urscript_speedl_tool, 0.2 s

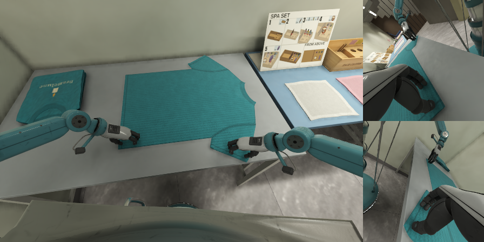R 239 590 236, -2 100 5, -94 -3 35, 42, tips 15 18 125, 21 75 126, 4 76 126. L -234 590 287, -3 99 10, -99 -1 -14, 42, tips 15 -19 124, 21 -75 126, 4 -76 125. Base. Head 3 56. Camera 613, 0 83 56, 100 0 0

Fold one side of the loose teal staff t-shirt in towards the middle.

speedl(in_tool([0.001, 0.000, 0.013, 0.00, 0.00, 0.00]), a=5) # right
rq_move(142) # right
set_thumb([0.000, 0.000, 0.000]) # right
set_index([0.000, 0.000, 0.000]) # right
set_middle([0.000, 0.000, 0.000]) # right
speedl(in_tool([0.002, 0.000, 0.009, 0.00, 0.00, 0.00]), a=5) # left
rq_move(144) # left
set_thumb([0.000, 0.000, 0.000]) # left
set_index([0.000, 0.000, 0.000]) # left
set_middle([0.000, 0.000, 0.000]) # left
set_base([0.000, 0.000, 0.00])
set_head([0.00, 0.00])
